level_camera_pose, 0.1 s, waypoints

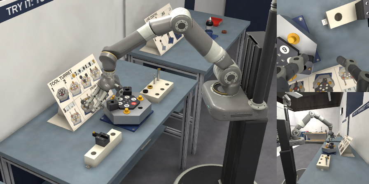R -150 1159 1752, -3 100 -2, -78 -4 -62, 67, tips 0 -46 176, 30 124 158, 0 44 178, -30 125 157. Base. Camera 2133, 0 53 85, 100 -1 0
R463790688497600498422496438067t500500500i500500500m500500500r500500500 B500500500

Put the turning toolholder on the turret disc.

R462790681497600498425497434066i500501500m500499500r500499501
